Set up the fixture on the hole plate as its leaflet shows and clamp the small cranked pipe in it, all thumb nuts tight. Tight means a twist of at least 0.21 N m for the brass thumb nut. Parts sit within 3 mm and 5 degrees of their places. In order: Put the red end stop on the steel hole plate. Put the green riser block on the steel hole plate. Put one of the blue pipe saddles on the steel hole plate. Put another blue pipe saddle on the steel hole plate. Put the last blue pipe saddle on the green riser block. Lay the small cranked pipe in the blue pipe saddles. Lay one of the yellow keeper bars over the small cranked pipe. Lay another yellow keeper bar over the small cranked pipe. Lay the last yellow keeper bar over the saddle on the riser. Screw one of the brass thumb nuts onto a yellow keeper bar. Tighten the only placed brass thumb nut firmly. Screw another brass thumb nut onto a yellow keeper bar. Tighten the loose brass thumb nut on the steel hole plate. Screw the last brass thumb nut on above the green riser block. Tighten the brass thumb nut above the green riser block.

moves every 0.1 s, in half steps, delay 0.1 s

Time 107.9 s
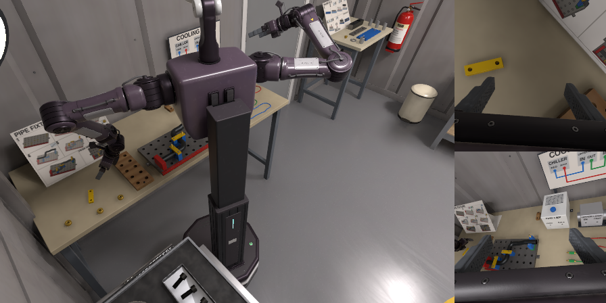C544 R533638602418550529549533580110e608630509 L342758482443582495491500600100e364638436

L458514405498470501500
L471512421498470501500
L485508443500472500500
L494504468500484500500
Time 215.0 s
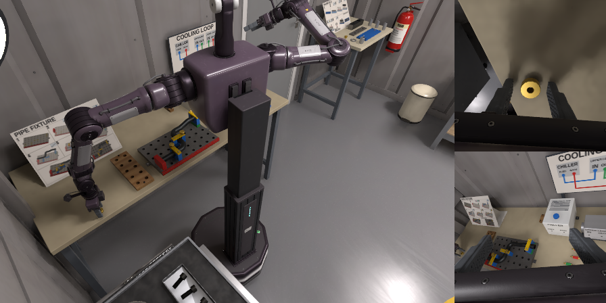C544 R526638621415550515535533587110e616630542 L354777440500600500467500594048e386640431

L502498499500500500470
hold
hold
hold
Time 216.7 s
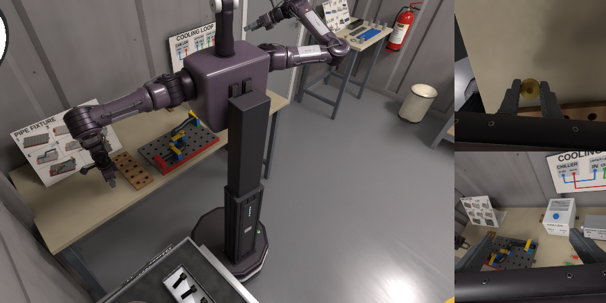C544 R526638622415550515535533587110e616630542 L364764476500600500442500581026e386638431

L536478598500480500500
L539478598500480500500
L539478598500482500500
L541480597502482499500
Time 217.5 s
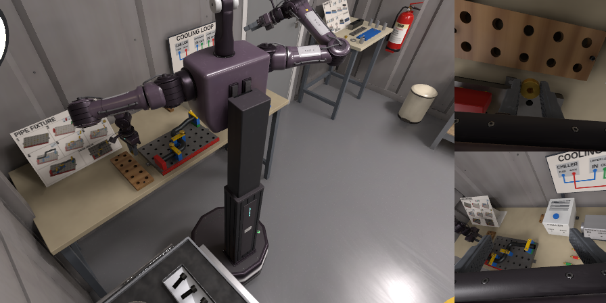C544 R526638622415550515535533587110e616630542 L382755520500600500421500561026e376647457

L549482592500482500500
L551484591500482500500
L555484590500482500500
L557484589500482500500e509512596
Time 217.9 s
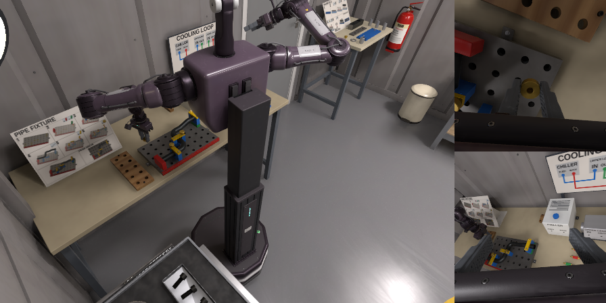C544 R526638622415550515535533587110e616630542 L394752541500600500413500549026e376652477

L559484588502480499500e517510596
L559484585502480499500e523512592
L563484583500482500500e530512592
L566486584500482500500e538496599
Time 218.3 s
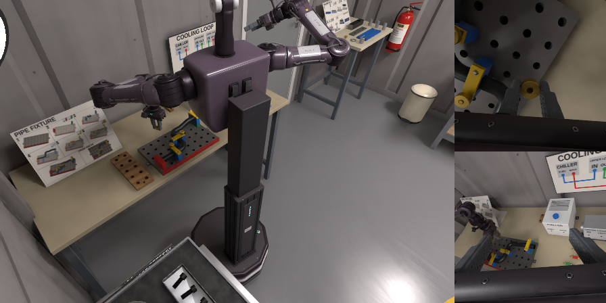C544 R526638622415550515535533587110e616630541 L407748561500600500407500536026e381654498

L566486581500482500500e544490598
L566486581502482499500e550496589
L570488579502480499500e559490588
L572490575500480500500e568488587
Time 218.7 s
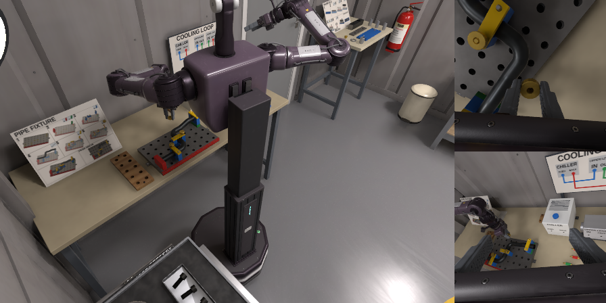C544 R526638622415550515535534587110e616630541 L423746580500600499402500521026e392652518

L572490575501482502500
L574494571503482501500
L574498567502482499500
L558504550500482500500
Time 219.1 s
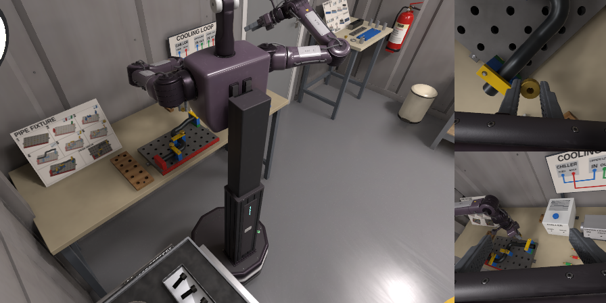C544 R526638622415550515535534587110e616631541 L439745597500600500400500507026e409653534

L539508532500482500500
L519506514
L503502501503498501500
hold
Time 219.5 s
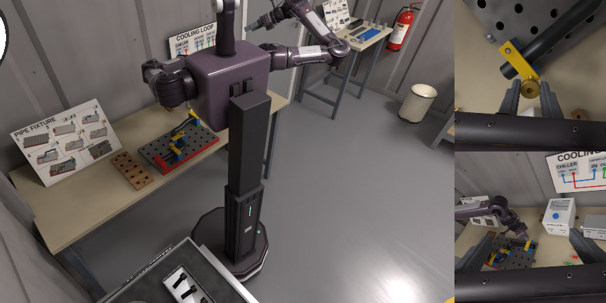C544 R526638622415550515535534587110e616631541 L445747602500600500400500499026e417654538

hold
hold
hold
L502502499
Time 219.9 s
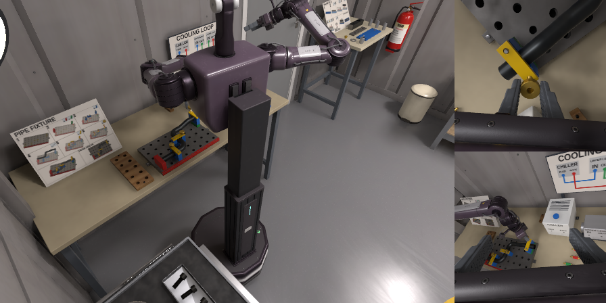C544 R526638622415550515535533587110e616631542 L445747602500600500400500499026e417654538

L501508497
L500510496
L498512497
L498512497
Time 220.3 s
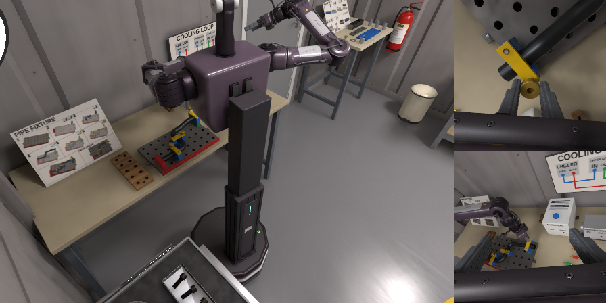C544 R526638622415550515535534587110e616631541 L445749602500600500400500499026e418655538

L500512496
L501510497
L501506497
hold
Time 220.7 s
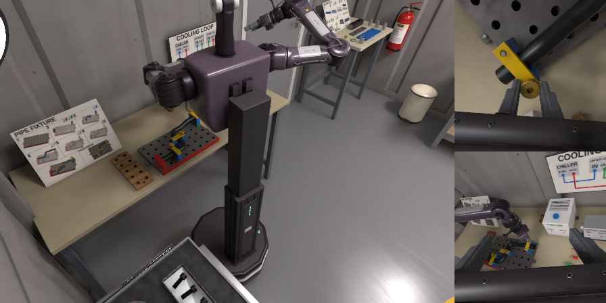C544 R526638622415550515535533587110e616631541 L445752602499600500400499499026e419657538

hold
L501500497501546497500
L501500497499592498500e510480508
L501500497500606500500
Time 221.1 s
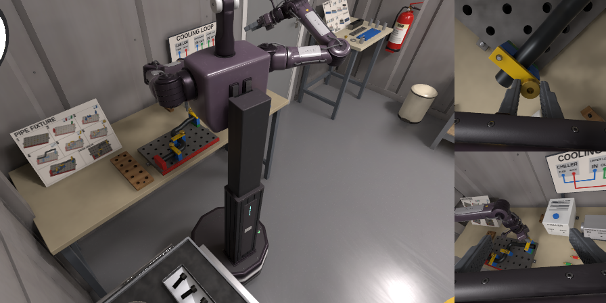C544 R526638622415550515535533587110e616631542 L445752602500600500403500523026e419656538

L502500496500608500500
L502500496502608499500e508472512
L502500496502608499500
L502500496500608500500
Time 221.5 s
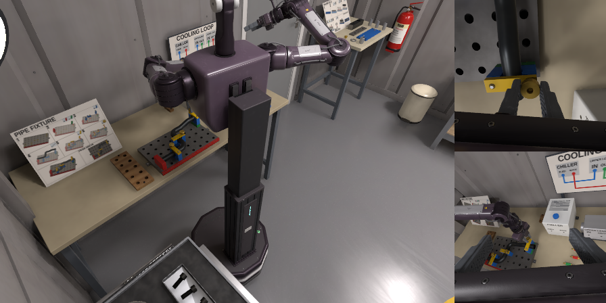C544 R526638622415550515535533587110e616630541 L445752602500600500461500592026e420648541

L502500496500608500500
L502500496502608499500
L501500494503608501500e502496503
L502500496503606501500e503504501
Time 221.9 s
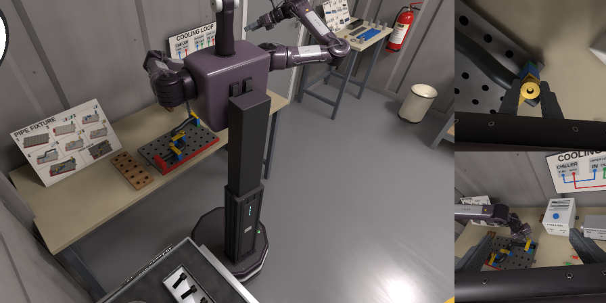C544 R526638622415550515535533587110e616630541 L445752602500600499532500595026e422644542

L502500496502608499500e504504502
L502500496500608500500e508500502
L502500496500608500500e508502502
L502500496502608499500e501510502
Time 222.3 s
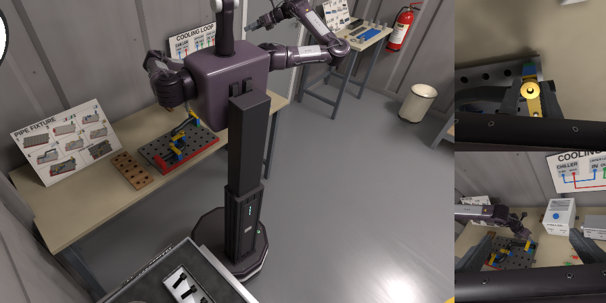C544 R526638622415550515535533587110e616630541 L445752602500600500592501540026e422644542

L502502496502608499500e503506501
L501502494500608500500e508500502
L502502496500608500500e507504500
L501502497500608500500e504512500
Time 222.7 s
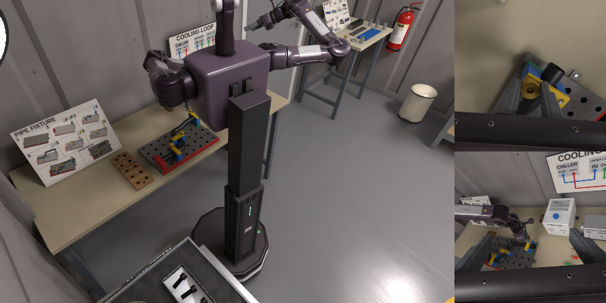C544 R526638622415550515535533587110e616630541 L445752602500600500591500458026e422644542

L500502496500608500500e504506500
L500502496502606499500e503504505
L501502497500598500510e508502502
L501502497500562500500
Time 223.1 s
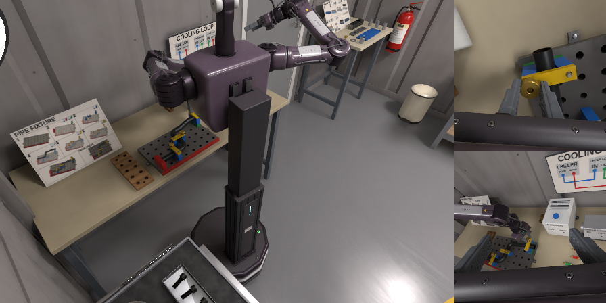C544 R526638622415550515535533587110e616630541 L445752602500600500523500403026e422644542

hold
hold
hold
hold
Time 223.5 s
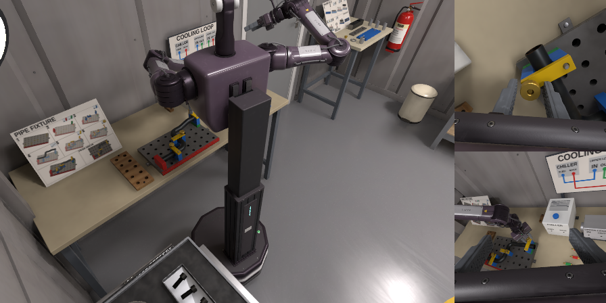C544 R526638622415550515535534587110e616630541 L445753602500600500514500401036e422644542

L498496494500492500500
L500496496500454500500
L498498497500414500500
L498500497500396500500
